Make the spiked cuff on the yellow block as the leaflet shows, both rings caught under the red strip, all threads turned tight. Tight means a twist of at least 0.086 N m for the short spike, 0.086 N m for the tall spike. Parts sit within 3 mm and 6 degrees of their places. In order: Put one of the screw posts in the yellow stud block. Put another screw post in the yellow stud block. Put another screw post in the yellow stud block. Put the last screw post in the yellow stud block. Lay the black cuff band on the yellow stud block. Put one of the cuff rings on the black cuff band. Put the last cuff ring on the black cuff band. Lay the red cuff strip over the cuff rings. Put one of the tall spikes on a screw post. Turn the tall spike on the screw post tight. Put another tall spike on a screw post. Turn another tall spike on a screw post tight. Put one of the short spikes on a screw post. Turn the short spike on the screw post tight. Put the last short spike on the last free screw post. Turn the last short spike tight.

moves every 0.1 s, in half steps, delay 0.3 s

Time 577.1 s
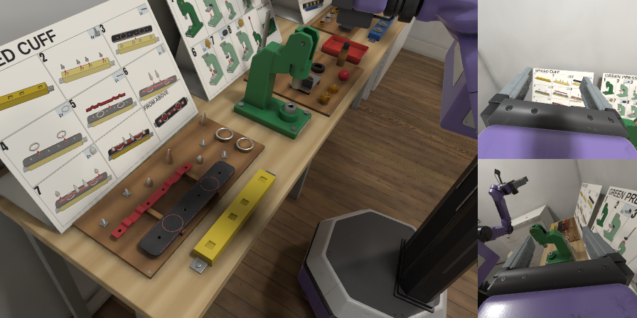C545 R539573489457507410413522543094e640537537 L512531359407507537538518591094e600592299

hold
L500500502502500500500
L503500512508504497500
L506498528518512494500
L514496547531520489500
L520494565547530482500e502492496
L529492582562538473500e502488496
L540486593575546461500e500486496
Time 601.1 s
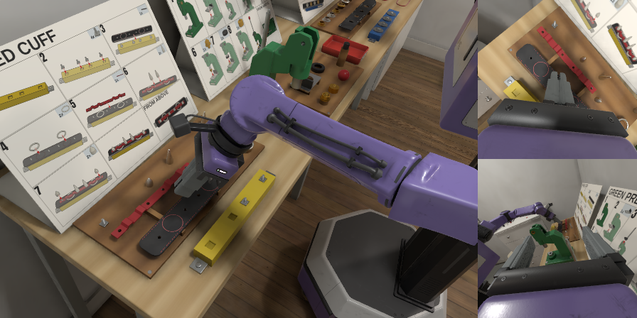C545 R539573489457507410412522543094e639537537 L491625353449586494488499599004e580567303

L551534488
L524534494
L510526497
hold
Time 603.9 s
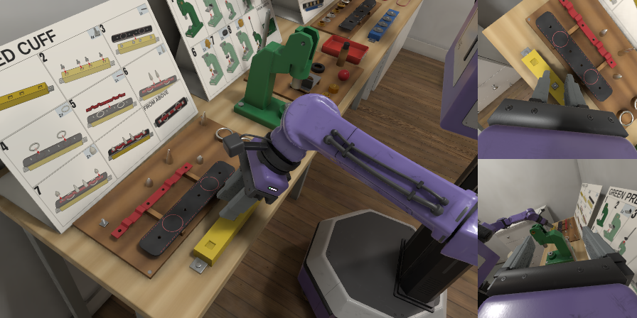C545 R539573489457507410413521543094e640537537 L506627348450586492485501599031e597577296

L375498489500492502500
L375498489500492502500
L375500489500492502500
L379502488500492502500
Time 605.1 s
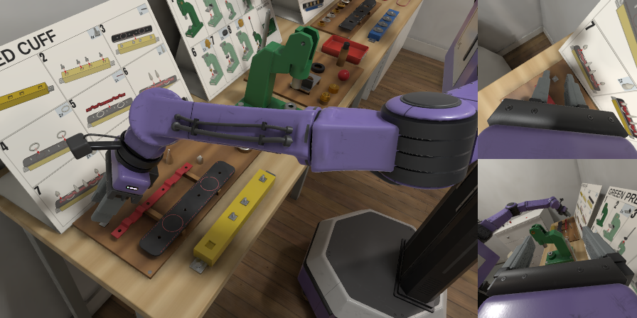C545 R539573489457507410413522543094e640537537 L454631343450585486473500596031e558560324

L496514498502500500492
L490528497
L490532497
L494524499500500502500
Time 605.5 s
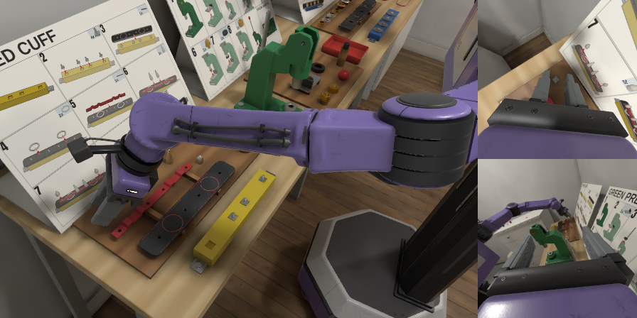C545 R539573489457507410413522543094e640537537 L454632343450585485473500596031e558561325

hold
L502504500
hold
hold
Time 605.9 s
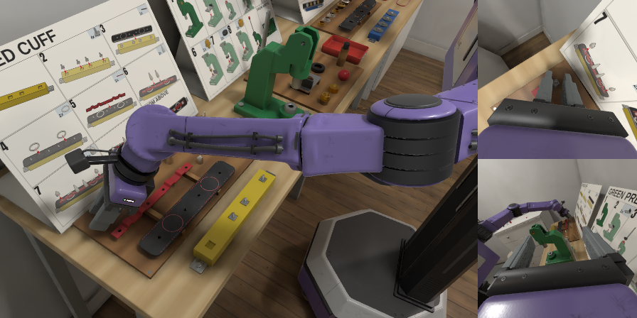C545 R538573489457507410413522543094e640537537 L452637343450585486473500596023e556563326

hold
L500500500500500500478
hold
L500498500
hold
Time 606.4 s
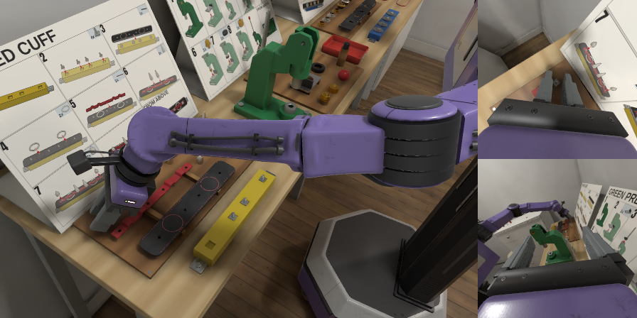C545 R539573489457507410413522543094e640537537 L453637343449585486473500596023e556563326

hold
hold
L502474500
L510450497
L539436491500502500500
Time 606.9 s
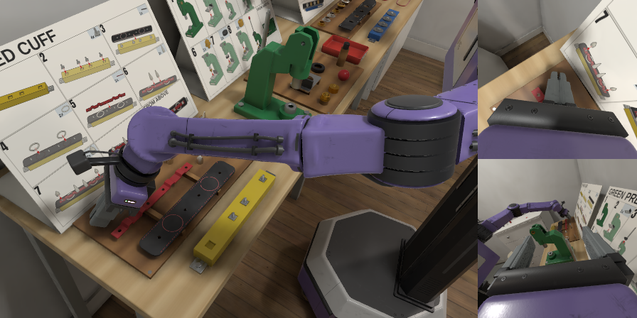C545 R539573489457507410413522543094e640537537 L453637343449585486473500596004e556563326

L575442483500506498500
L606464477500508498500
L624484473500508498500
L632498472500508498500
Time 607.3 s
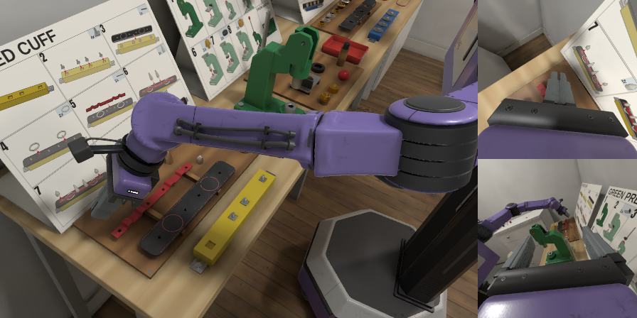C545 R538573489457507410413522543094e640537537 L455630342449585486473500596004e559561323

L632502474500508498500
L628502477502508498500e623576437
L622506477500508498500e618566454
L599518479500506498500
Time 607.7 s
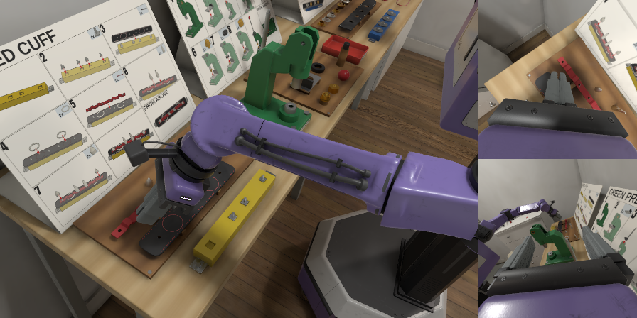C545 R539573489457507410412522543094e639537537 L478625337448585489479500598004e576565306

L569532484
L535534491500502498500
L514530497
L504516498
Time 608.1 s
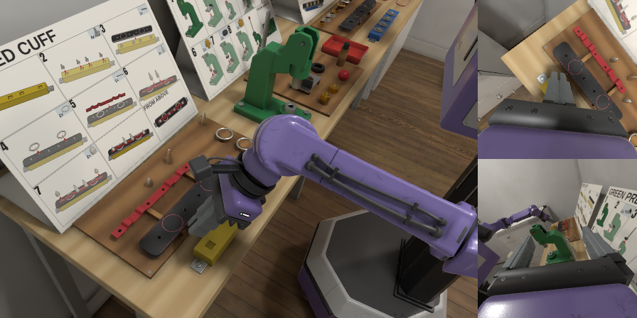C545 R539573489457507410412522543094e639537537 L497627334448585492483500599004e597577296

hold
L502502500
hold
hold
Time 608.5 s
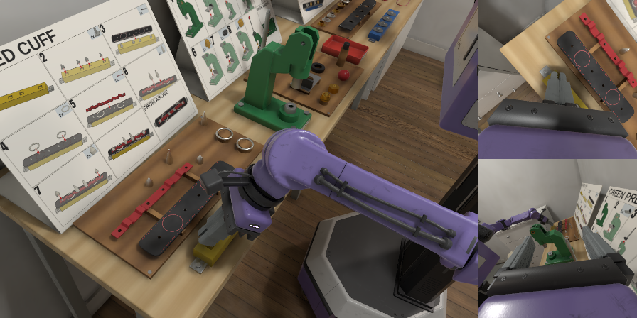C545 R538573489457507410413522543094e640537537 L500631333449585492484500599004e601579296

L500504500500500502500
L500508500
L500512500
L500510500
hold
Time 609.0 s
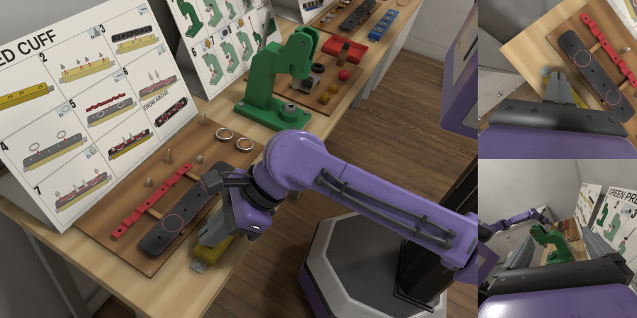C545 R539573489457507410413522543094e640537537 L500632333449585492484500599004e601579295

L500504500
hold
hold
L500500500
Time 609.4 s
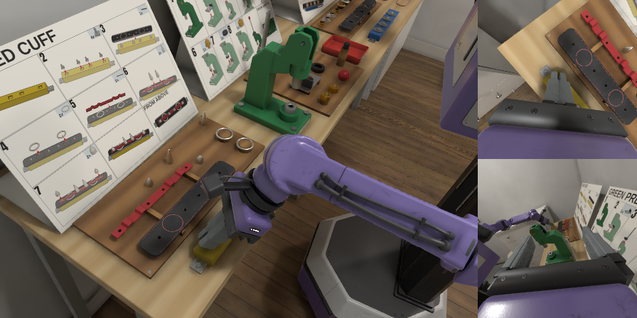C545 R539573489457507410413522543094e640537537 L500634333448585492484500599004e601579295

L500500500500500500517
hold
hold
hold
hold
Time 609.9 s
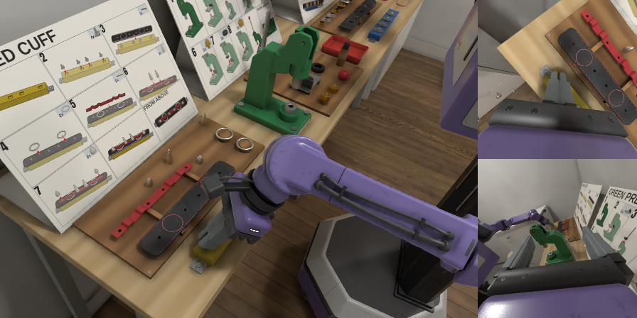C545 R539573489457507410413522543094e640537537 L500634333448585492484500599004e601579295

hold
L498480502
L497460506500498500538
L491456517500482500500
L486466529500464498500
L482482542500446496500
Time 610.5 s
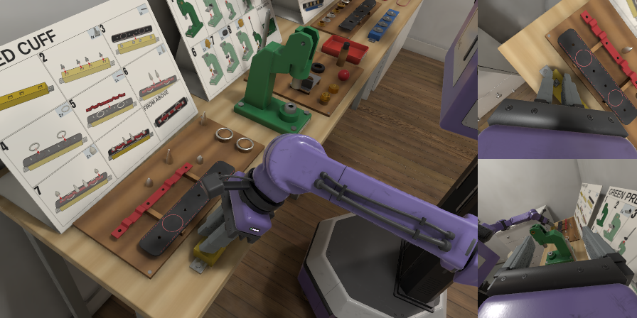C545 R539573489457507410413522543094e640537537 L500632333448585492484500599021e601579296

L478494550500438496500
L477500554502434496500
L477498556502434496500
L479498556502434496500
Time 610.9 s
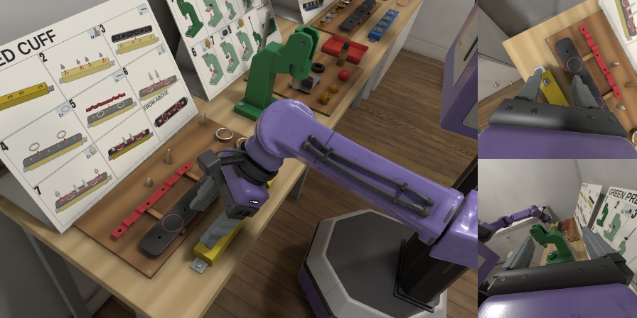C545 R539573489457507410413522543094e640537537 L498627338452586481462500593059e593575297

L481502556502436496500
L484512548502448498500
L489522535502462500500
L494524519502480500500
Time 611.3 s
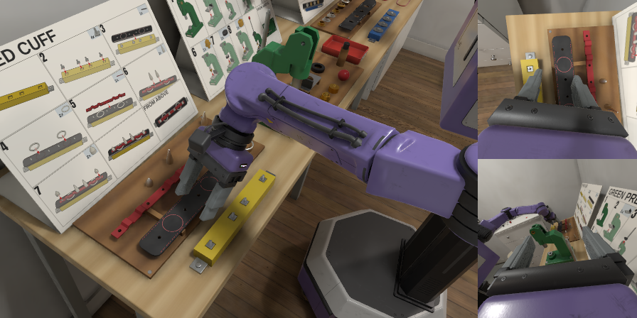C545 R539573489457507410413522543094e640537537 L494627348466587465429500570059e573563308

L499520506
hold
L500504500
hold
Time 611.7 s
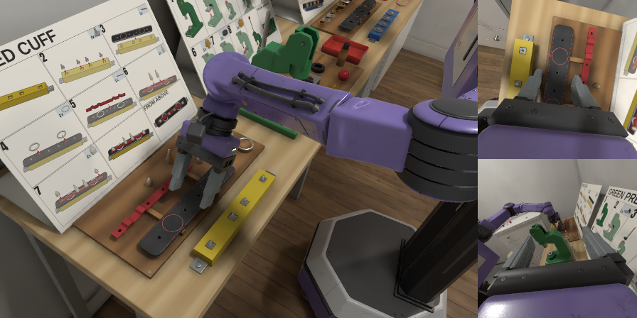C545 R538573489457507410413522543094e640537537 L492631354475588459415500553059e562559319

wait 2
L502514500
L502528500
L500532500
L498524500
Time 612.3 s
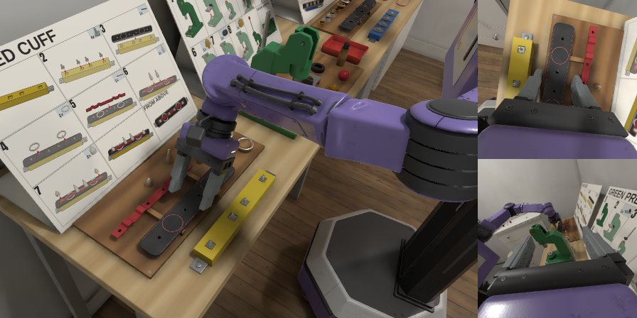C545 R539573489457507410413522543094e640537537 L492631354475588459415500553059e562559319

L500512500
hold
hold
L500500500500500500460
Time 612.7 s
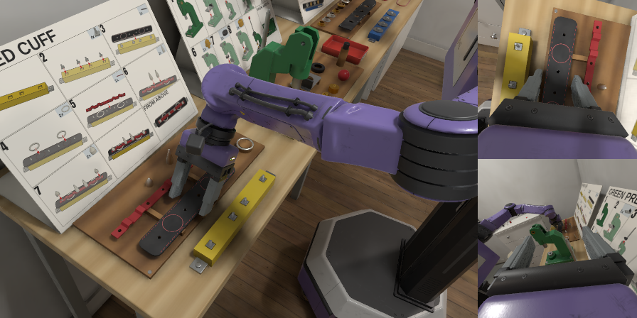C545 R539573489457507410413522543094e640537537 L492636354475588459415500553059e561560320

L500500500500500500460
L500500500500500500460
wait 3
L500500500500500500460
L500500500500500500490
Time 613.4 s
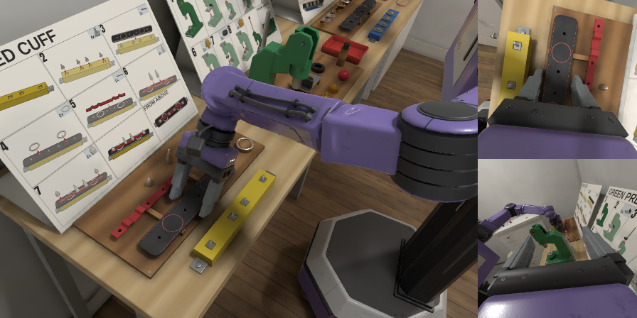C545 R539573489457507410413522543094e640537537 L492637354475588459415500553059e561560320

L500500500500500500490
L500500500500500500490
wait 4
L504478500
L512456499
L538444497
L570450492
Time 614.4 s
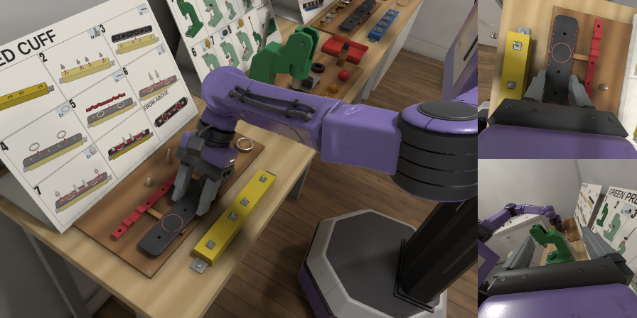C545 R539573489457507410413522543094e640537537 L492637354475588459415500553046e561560320

L593468488
L599488487
L584508491
L560522495
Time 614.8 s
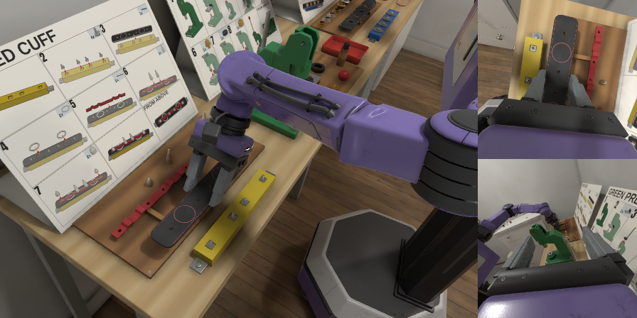C545 R539573489457507410413522543094e640537537 L499628353474588460415500553046e566559315

L532526497
L514522499500500498500
L504512500
hold
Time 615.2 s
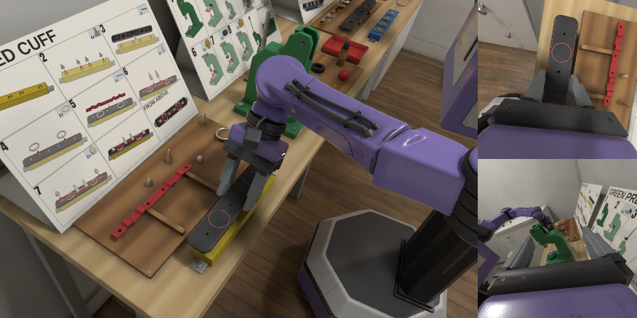C545 R539573489457507410412522543094e640537537 L512628352474588459415500553046e574563307

hold
L500500500
hold
hold
L500502500
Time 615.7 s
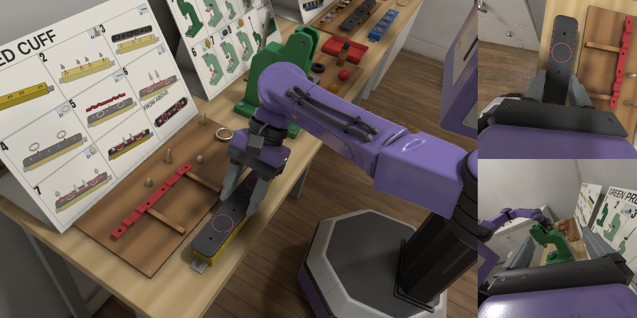C545 R539573489457507410413522543094e640537537 L514631351475588459415500553046e575564307

L500506500
L502510500
L502512500
L500512500
L500514500
L500514500
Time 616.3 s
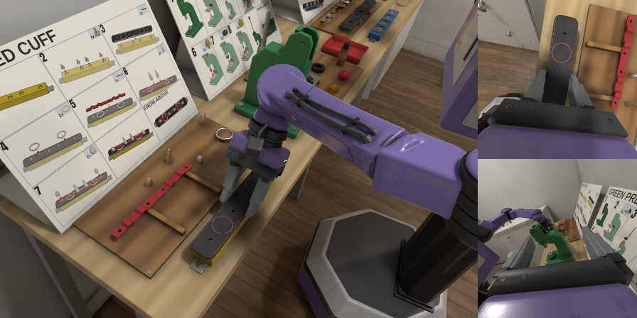C545 R539573489457507410413522543094e640537537 L514632351475588459415500553046e574564307

L500512500
L500506500
hold
hold
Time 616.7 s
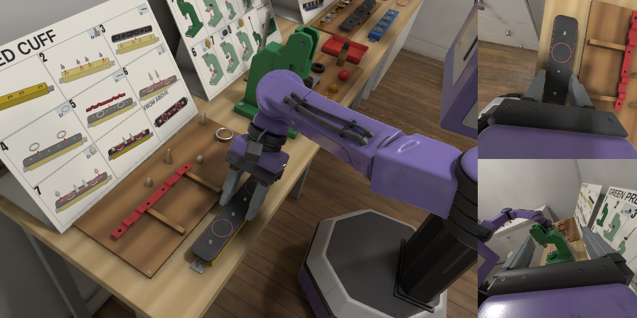C545 R539573489457507410413522543094e640537537 L514635351475588459415500553046e574564307

L500500500500498502510
L500500500500500502508
L500500500500500500500
hold
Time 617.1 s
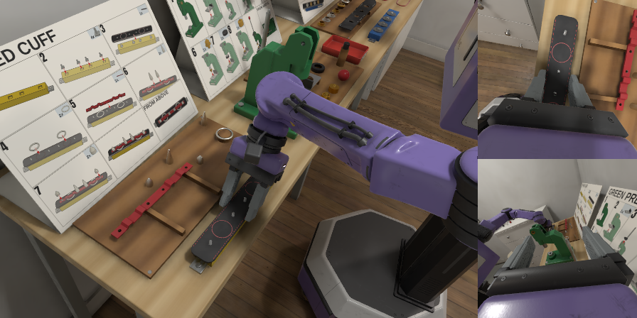C545 R539573489457507410413522543094e640537537 L514636351475588459415500553046e574564307

hold
hold
L500476502
L501454508500502500500
L502444522500514500500
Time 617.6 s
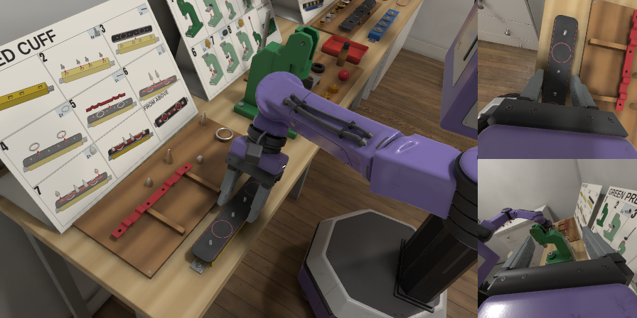C545 R539573489457507410413522543094e640537537 L514636351475588459415500553054e574564307

L503450538500530500500
L503468558500550500500
L503482576500564500500
L503494586500572498500
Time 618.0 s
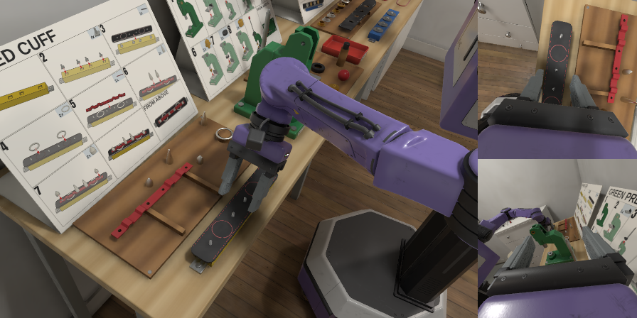C545 R539573489457507410413522543094e640537537 L514629354473588461418500557054e574564307

L504498592502574498500
L506500594502574498500
L506500594502576500500
L508500594502576500500
